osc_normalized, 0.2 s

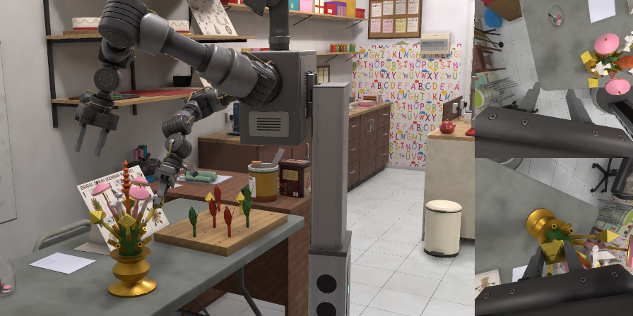R 449 64 270, 18 51 -84, -27 85 45, 37. L 534 341 498, 29 16 -94, -58 -76 -31, 51. Base. Camera -302 1735 769, 27 -94 -19, -96 -27 -2

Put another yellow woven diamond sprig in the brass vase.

[0.014, 0.009, -0.023, 0.000, 0.000, 0.000, 0.99, 0.000, 0.000, 0.000, 0.000, 0.000, 0.000, 0.08, 0.000, 0.000, 0.000]
